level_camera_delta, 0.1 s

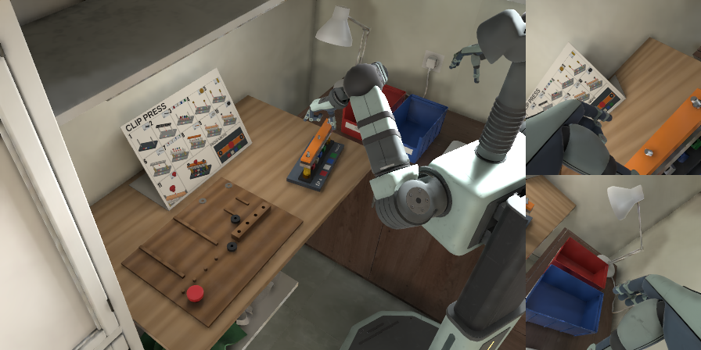R 631 774 1286, 0 100 0, -48 0 88, 81, tips 13 -10 103, 18 89 104, 3 90 105, -11 90 102. L 178 910 1208, -2 100 1, 91 2 -42, 60, tips 13 10 103, 13 -88 104, 5 -36 62, -8 -33 55. Base. Camera 1091, 0 69 73, 100 0 0

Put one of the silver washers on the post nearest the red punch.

R500500500500500500500 L474507488500498500497t500496501i500499500m500500500r500500499 B500500500
